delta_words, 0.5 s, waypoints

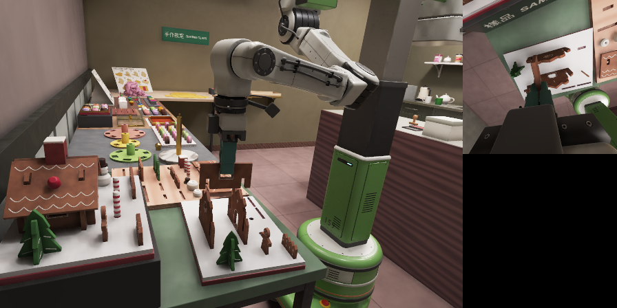R 6 219 581, 1 100 0, -21 0 98, 7. Base. Camera 404, 2 31 95, 100 -7 0

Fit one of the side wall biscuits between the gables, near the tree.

R right 15 down 56 near 13 ccw 5 open 1 B500500500
